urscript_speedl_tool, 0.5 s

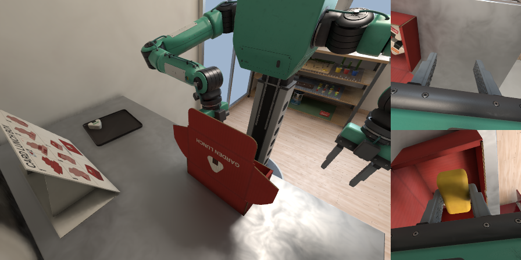R 76 432 505, 17 97 -19, 75 0 66, 40. L 376 385 313, -24 97 -5, 70 13 -70, 60. Base. Camera 570, 0 62 79, 100 0 0

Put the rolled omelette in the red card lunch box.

speedl(in_tool([-0.017, 0.008, 0.149, -0.04, 0.00, -0.14]), a=5) # right
rq_move(164) # right
speedl(in_tool([0.000, 0.000, 0.000, 0.00, 0.00, 0.00]), a=5) # left
rq_move(117) # left
set_base([0.000, 0.000, 0.000])
